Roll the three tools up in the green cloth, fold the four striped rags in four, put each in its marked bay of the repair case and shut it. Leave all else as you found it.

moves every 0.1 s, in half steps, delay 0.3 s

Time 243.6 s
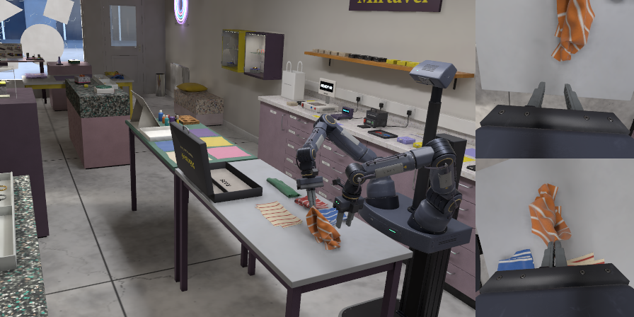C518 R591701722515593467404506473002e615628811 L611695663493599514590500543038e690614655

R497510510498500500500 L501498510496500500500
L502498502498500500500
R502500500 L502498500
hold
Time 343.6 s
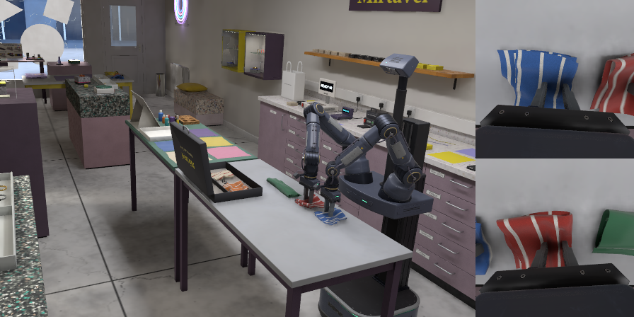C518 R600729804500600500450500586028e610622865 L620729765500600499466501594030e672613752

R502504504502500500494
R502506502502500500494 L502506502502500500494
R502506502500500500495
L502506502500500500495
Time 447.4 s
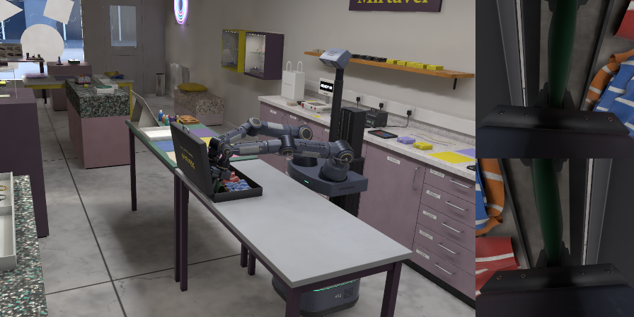C518 R463725851473595487414470459016e531657917 L477726821473595487586530541020e571661831

R502498500 L502494500
R504496500 L502492500
R504492502 L504490500
R502490502 L506490500
hold
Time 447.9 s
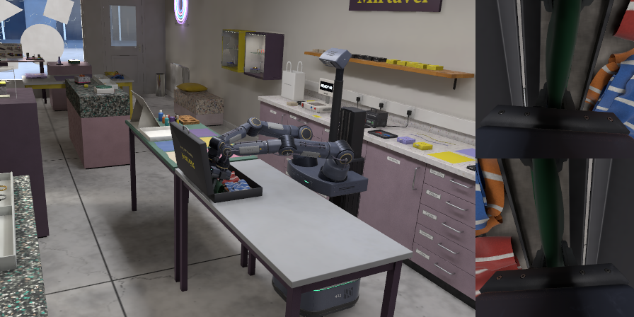C518 R463726851473596487414471459034e531657916 L477726821473595487586530541020e571661832

hold
hold
hold
hold
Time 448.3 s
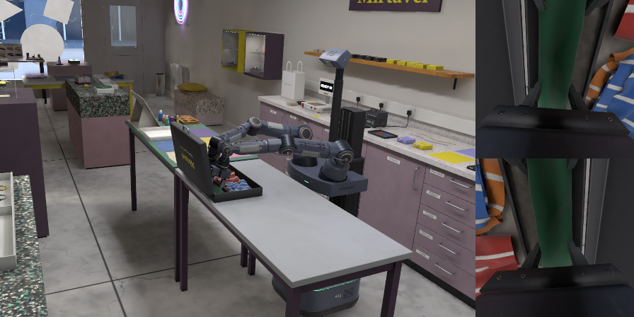C518 R463724851473595487414470459052e531657917 L477724821473595487586530541052e571660832

R504498502 L508500501
Re498510502
R504496502
hold
hold
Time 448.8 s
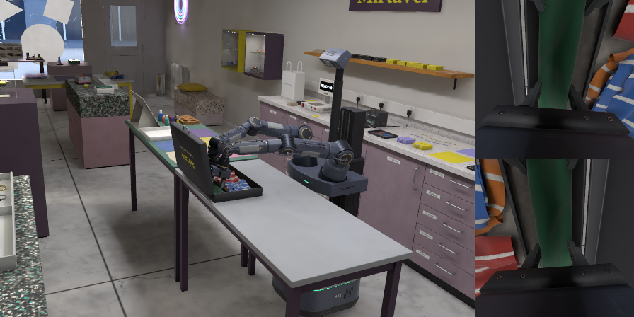C518 R463725851473596487414470459052e531657917 L477725821473595487586530541052e572660831

hold
R504494500 L506490502
R506486502 L508482505
R510476505 L512472505
R514468505 L516464505
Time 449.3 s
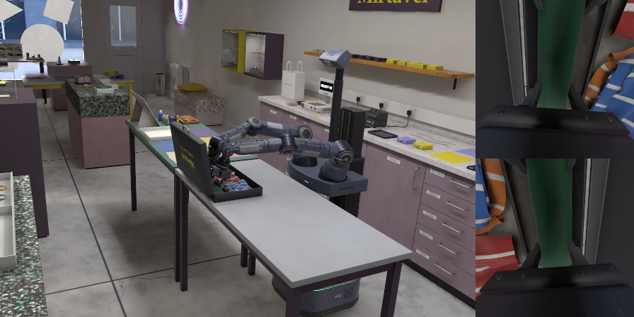C518 R463724851473596487414470459052e530657917 L477725821473595487586530541052e572659831

R514464507500500502500 L518460499e513472483
R513464509 L522462496e515472479
R511466511498500502500 L525466490e518472477
R513466511498500504500 L527468484
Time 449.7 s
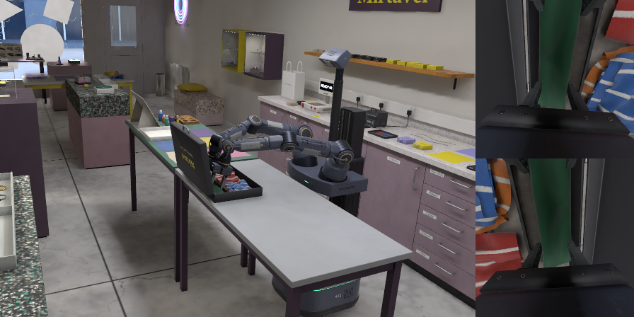C518 R464720852473595487414470459052e531654919 L479720822473595487586530541052e573654829

R513466513498500504500 L529472482
R513468515498500504500 L529472480
R513468517498500506500 L529474480
R513468517498500506500 L529472480
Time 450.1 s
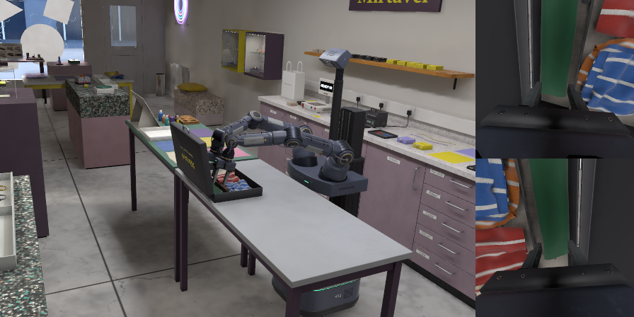C518 R467713854471595486414468459052e531647924 L483713820473595487586530541052e578646824

R513468515498500506500 L529474480
R511468517498500504500 L530474478
R511468515498500504500 L529474482
R511468515498500506500 L527472480
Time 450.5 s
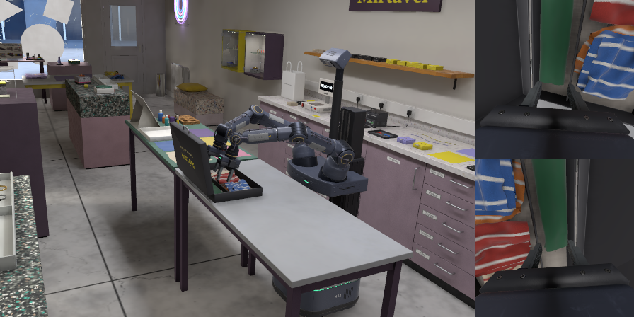C518 R469707857468593485416464460052e532640930 L489707816472595487586530541052e583639819

R513470513498500506500 L525476482
R511476513498500504500 L523480486
R509480511498500502500e501494516 L519484487
R505484508 L513486491
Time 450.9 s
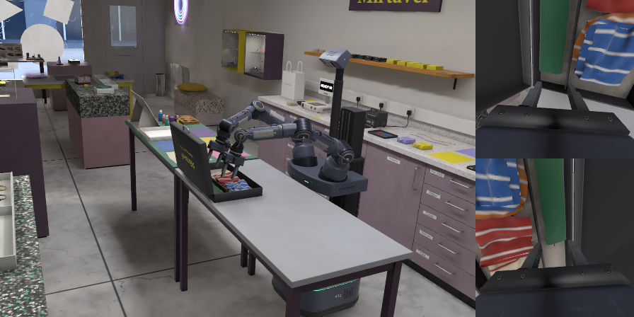C518 R471700860464592483417460461052e535634935 L495702811473595487586530541052e589634815

R504490504500500502500 L508492495
hold
L504498500
hold
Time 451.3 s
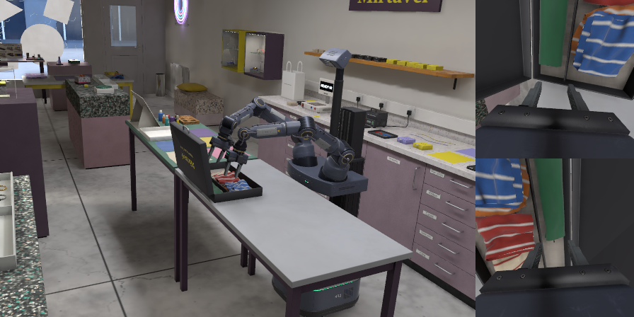C518 R473696862462591482418458461052e536632939 L498699808473595487586530541052e592631813

R502496500498500500492 L506498500
R502480498496500506500 L520494495502496500500
R500462496493500514500 L539492491504492500500
R498442494491500521500 L561488486508490503500
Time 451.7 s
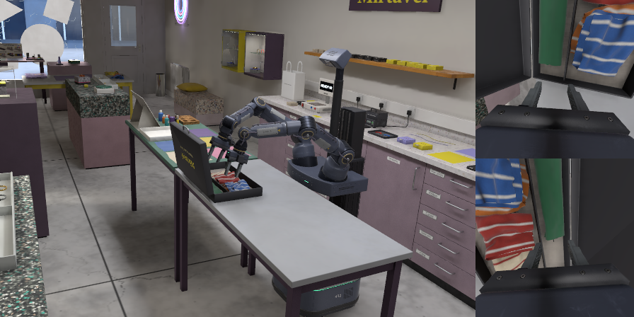C518 R473696862462591482418458461052e536631939 L499698808473595487586530541052e593630812

R497430492488500525492 L573486483510488503500
R497424490488500527500 L577484481510486503500
R497424488488500527492 L577486481510486503500
R493426487488500525500 L577486481510486501500
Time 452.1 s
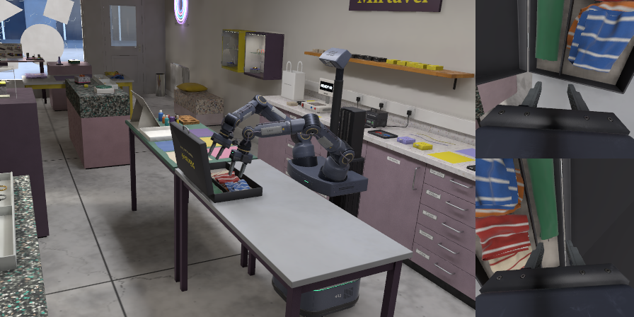C518 R472689861454586478422449463044e539627941 L506697806473596489584529545052e599625809

R489428487488500525493e516482507 L577486483512486501500
R483426485488500525500 L577486487512486501500
R479428483488500523500 L581490491510486501500
R475432480489500521500 L580494495510486501500
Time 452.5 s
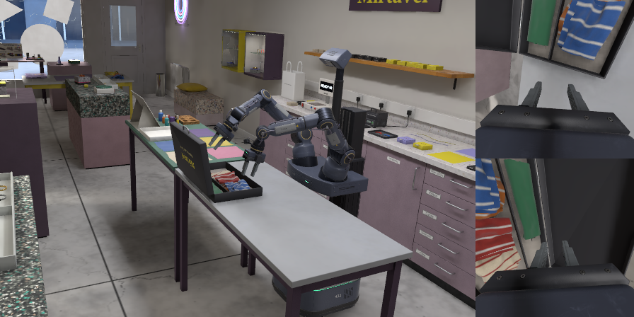C518 R471673859438573471434432469029e544619944 L522694802472596493578527556052e614617805

R471434480491500519500 L580496499510484501500e570476503
R469434478491500519500 L580496503512484501500
R467434478491500519500 L582498506512486501500
R469436478491500519500 L580498505512486501500
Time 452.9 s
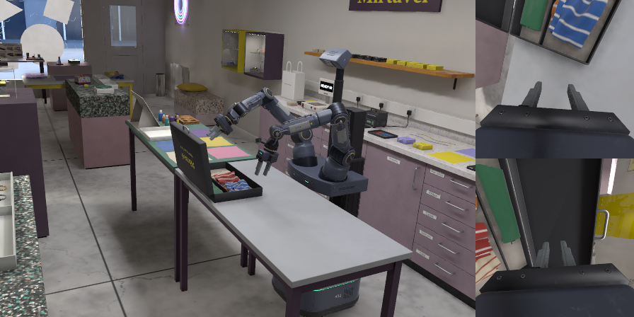C518 R466658855427559466446420475022e547616943 L538692799471596497572523566052e630610804

R467438478491500519500 L580498505510486501500
R462444475491500519500 L580498505510486501500
R456454475491500517500 L580500507512486501500
R455476477493500512500 L570500507510486501500
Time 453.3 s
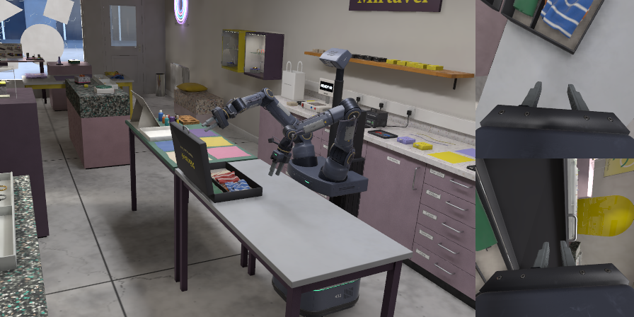C518 R460646850421548463456412479022e547617939 L553692800470595501564519574052e644604807

R457498479 L562498504508488501500
R465508484 L552498504506490500500
R475508488 L540500503506494500500
R486506495 L524500504
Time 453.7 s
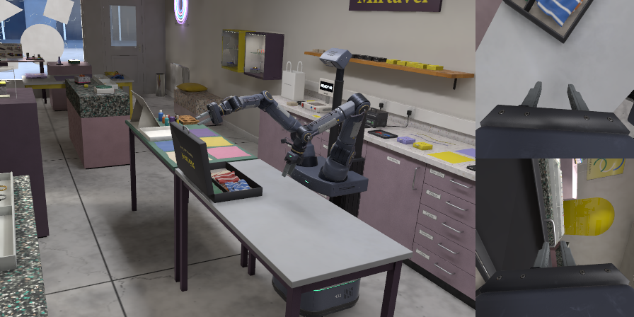C518 R450636844415535460468406485022e545620932 L571692801469595506555513583052e656599816

hold
L502498502
hold
hold
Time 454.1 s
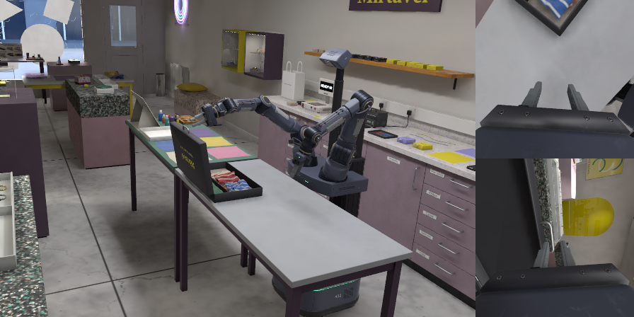C518 R444638841415535460469406485022e542626927 L579692801468594508551510586052e661597822

hold
L500498502
R500498504
L500498502
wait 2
R496502498
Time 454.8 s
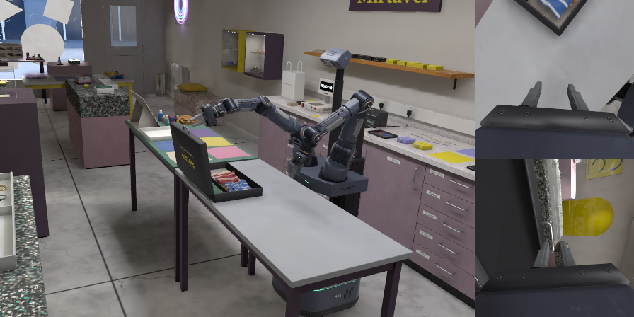C518 R444638841415534460469406485022e542626927 L579692801468594508551510586052e661597822

R490504495
R484508493
R483510491
R481510489
R483510491
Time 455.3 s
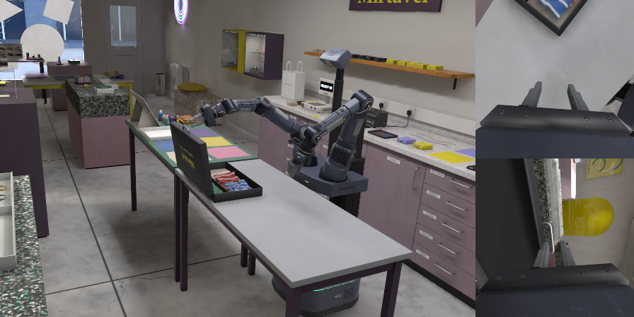C518 R443638841415534460469406486022e541627925 L579692801468594508551510586052e661597822

R484508493
R486506495
R488506495
R492504497
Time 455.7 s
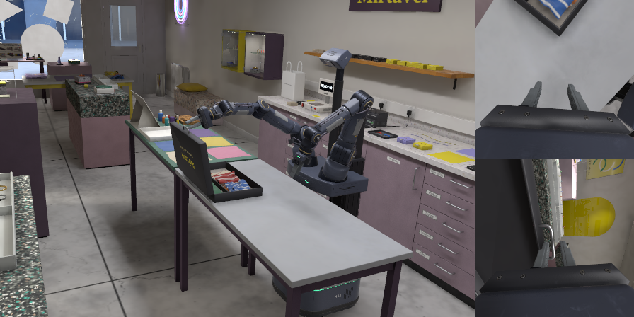C518 R438641838415535460469406485022e539632920 L579692801468594508551510586052e661597822

hold
R502498502
hold
hold
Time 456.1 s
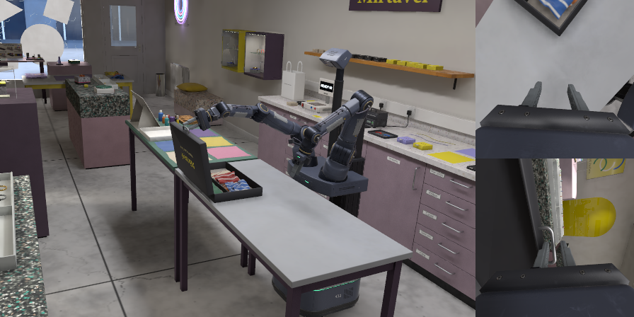C518 R435643837415535460469406485022e539636917 L579692801468594508551510586052e661597822

R500500502500500500496
R498502502
R500502500
hold
hold
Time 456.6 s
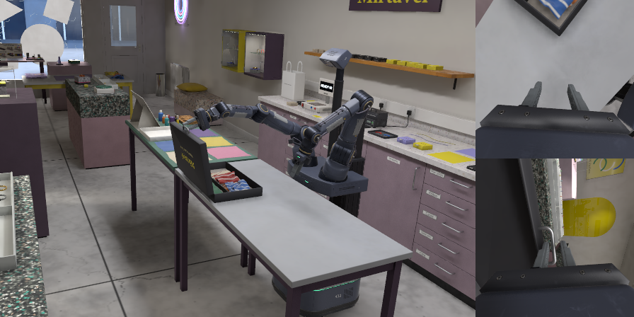C518 R435643837415535460469406485022e539636916 L579692801468594508551510586052e661597822

R502498504500500502496
hold
R502500504500500500496
hold
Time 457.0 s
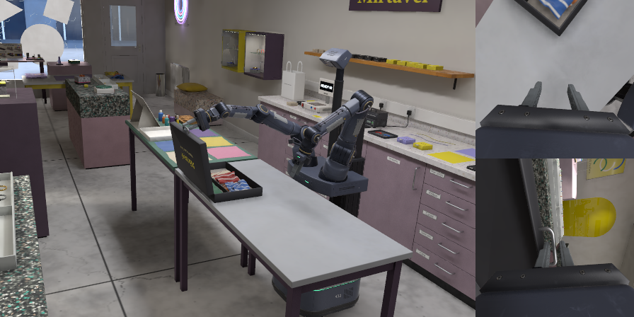C518 R435643837415535460469406485014e539637916 L579692801468594508551510586052e661597822

R502498502500500500497
hold
hold
R510494505
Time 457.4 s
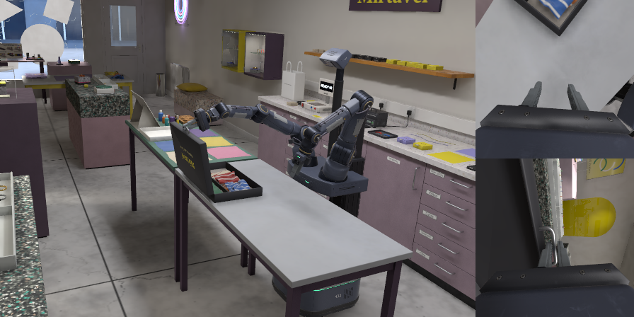C518 R435644837415535460469406485008e538637916 L579692801468594508551510586052e661597822

R517492509500500500497e499488522
R527490514
R537490519502500498500
R547490523504500496500
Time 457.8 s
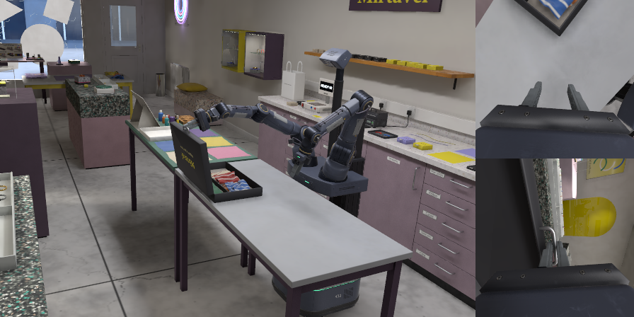C518 R435644837415535460468406486008e539636917 L579692801468594508551510586052e661597822

R552490526
R556494528504500496500
R560494530504498496500
R562498530504498496500
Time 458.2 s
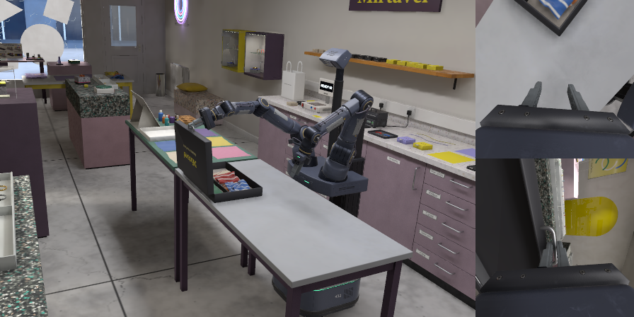C518 R443642841416537460466407485008e540629925 L579692801468594508551510586052e661597822

R560502530504500496500
R558504530504500496500e522472538
R558508528504500496500
R552510528504500496500
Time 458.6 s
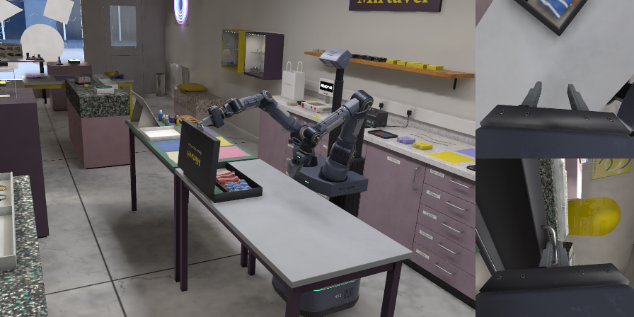C518 R455642847417540460464408484008e545619935 L579692801468594508551510586052e661597822

R549510523504500496500
R537508519504500496500
R527508514
R515504509
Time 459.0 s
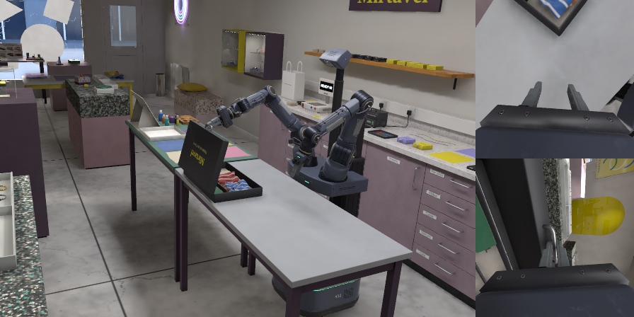C518 R467644852418543461461410482008e551613943 L579692801468594508551510586052e661597822

R506502504
hold
hold
R510502507502500498500
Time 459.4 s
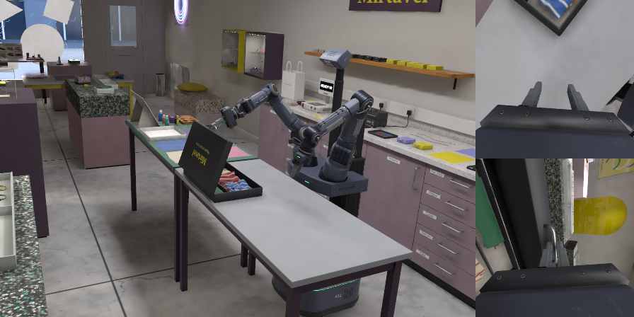C518 R471645854419544462460410482008e554610946 L579692801468594508551510586052e661597822

R521506511
R533512518504500498500
R541516521504500496500
R550522525504500494500
R560530530504500494500
R562536530504500494500
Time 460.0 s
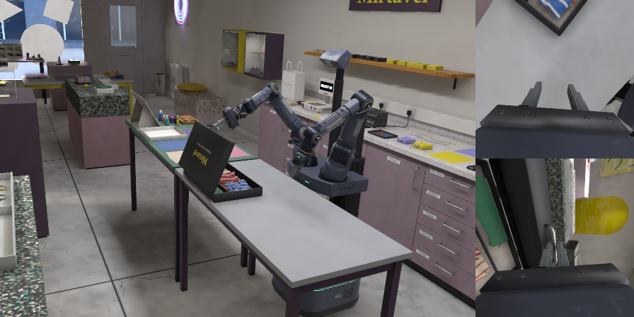C518 R475647856419545462459411481008e556608948 L579692801468594508551510586052e661597822

R560540530504500494500e522486524
R556542528504500494500e517490521
R556546528504500494500
R554550528504500494500
